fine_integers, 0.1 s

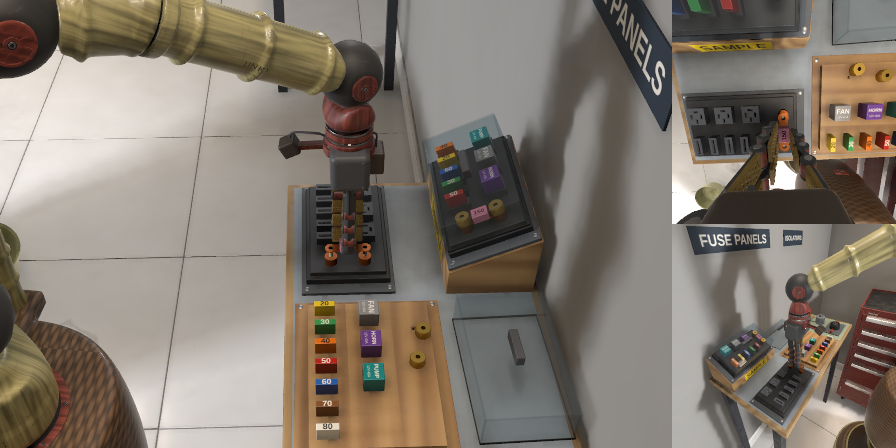R 472 287 64, 0 -1 -100, 14 -99 1, 17. Camera 548 -599 906, -8 73 -68, 99 10 0
47194,28726,6388,31283,2147,-27,1661

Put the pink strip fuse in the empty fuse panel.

47208,28821,5917,31281,2148,-15,46
